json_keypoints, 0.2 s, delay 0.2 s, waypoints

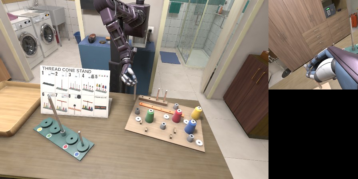R 231 -615 1116, 81 -37 -44, -45 -89 -8, 4, tips 13 30 105, 20 47 106, 5 47 105, -8 35 50, -18 34 46. Base. Camera 387 -1167 1516, -21 76 -61, 95 32 7
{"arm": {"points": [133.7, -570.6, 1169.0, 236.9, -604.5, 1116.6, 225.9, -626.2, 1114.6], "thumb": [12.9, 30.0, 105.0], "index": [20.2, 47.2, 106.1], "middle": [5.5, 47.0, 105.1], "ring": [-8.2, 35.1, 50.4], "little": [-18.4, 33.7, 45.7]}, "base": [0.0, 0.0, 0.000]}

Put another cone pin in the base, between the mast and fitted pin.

{"arm": {"points": [110.6, -610.7, 1165.0, 197.5, -674.8, 1111.6, 183.5, -689.0, 1109.6], "thumb": [15.9, 39.1, 102.0], "index": [18.8, 41.0, 104.1], "middle": [5.3, 45.1, 103.9], "ring": [-8.2, 35.1, 48.2], "little": [-17.4, 34.7, 44.7]}, "base": [-0.4, -0.3, 0.000]}
